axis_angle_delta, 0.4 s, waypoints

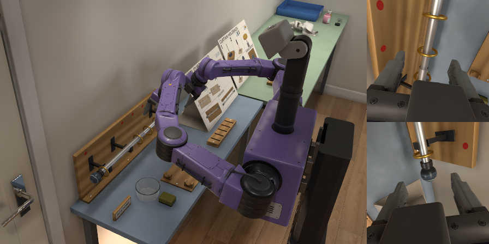R 521 -321 219, 58 -4 -81, 81 -7 58, 75. L 559 -140 208, 39 -3 -92, -92 8 -39, 75. Base. Camera -23 1049 1073, 30 -78 -55, -92 -38 4

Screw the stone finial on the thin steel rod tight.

right position: -1.7 3.4 4.5; rotation: 0.05 1.00 -0.01 7.8
left position: -1.2 11.4 3.2; rotation: -0.08 -1.00 -0.03 1.7
